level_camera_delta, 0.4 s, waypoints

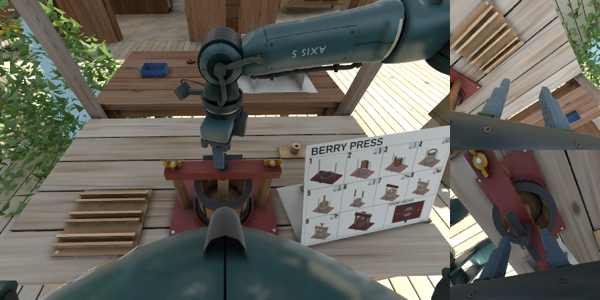R -5 317 269, 0 100 0, 26 0 96, 46. L -461 235 229, 0 94 34, -64 -26 72, 46. Base. Head 0 49. Camera 580, 0 75 66, 100 0 0

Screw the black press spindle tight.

R551455495504515503500 L500500500 B500500500
